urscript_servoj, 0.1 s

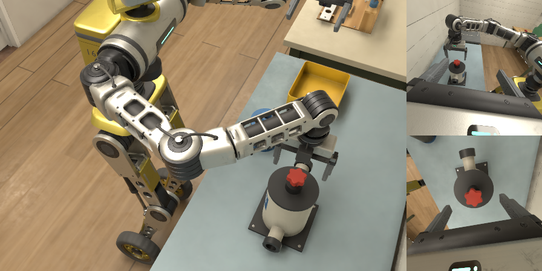R joints 95 30 -84 72 -89 99 134, 541 -176 262, 0 0 -100, 100 -2 0, 110. L joints 73 33 -28 83 -59 90 -43, 463 103 476, -10 -94 -33, -99 14 -7, 110. Torso joints 447. Base. Camera 539 -800 1114, -23 57 -78, 93 38 0
servoj([1.6546, 0.5206, -1.4695, 1.2539, -1.5474, 1.7279, 2.3325]) # right
rq_move(0) # right
servoj([1.2657, 0.5843, -0.4843, 1.4525, -1.0241, 1.5770, -0.7589]) # left
rq_move(0) # left
set_torso([0.447])
set_base([0.000, 0.000, 0.0000])

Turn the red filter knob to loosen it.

servoj([1.6456, 0.5232, -1.4716, 1.2585, -1.5522, 1.7192, 2.3380]) # right
rq_move(93) # right
